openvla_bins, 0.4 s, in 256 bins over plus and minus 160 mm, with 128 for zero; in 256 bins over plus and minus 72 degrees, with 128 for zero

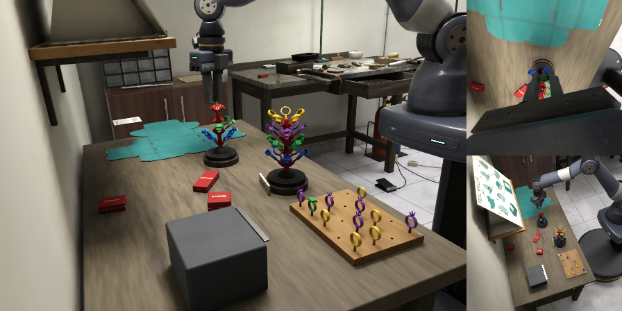R -54 -150 927, 1 94 35, 68 -26 69, 21. Base. Camera 1151, -6 -93 -36

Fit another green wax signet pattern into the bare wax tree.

119 154 128 128 141 127 47 128 128 128
